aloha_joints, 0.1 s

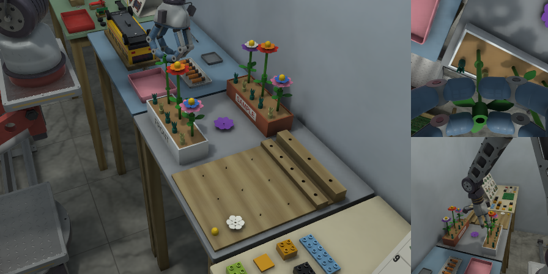R joints 28 17 124 -16 47 44, 616 -230 191, -19 -13 -97, 50 -87 1, 2, tips 18 -11 127, 18 7 127, -18 14 130, -18 -13 130. Torso joints 408. Base. Camera 286 -1161 734, 33 69 -64, 90 -43 0
[0.480, 0.294, 2.165, -0.277, 0.816, 0.774, 0.01, 0.018, -0.011, 0.127, 0.018, 0.007, 0.127, -0.018, 0.014, 0.130, -0.018, -0.013, 0.130, 0.408, 0.000, 0.000, 0.000]

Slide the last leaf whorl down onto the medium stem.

[0.481, 0.309, 2.173, -0.282, 0.793, 0.782, 0.02, 0.018, -0.011, 0.128, 0.018, 0.008, 0.126, -0.018, 0.008, 0.126, -0.018, -0.007, 0.127, 0.408, 0.000, 0.000, 0.000]
